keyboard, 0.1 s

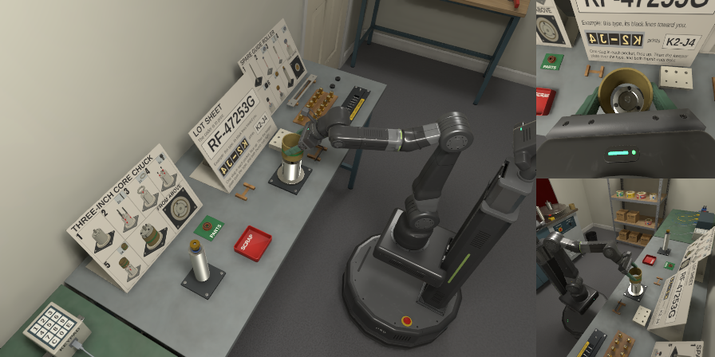R 91 1104 1102, -66 72 21, 31 0 95, 83. Base. Camera 1293, 0 76 65, 100 0 0

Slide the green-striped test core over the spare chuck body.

> f4 x2
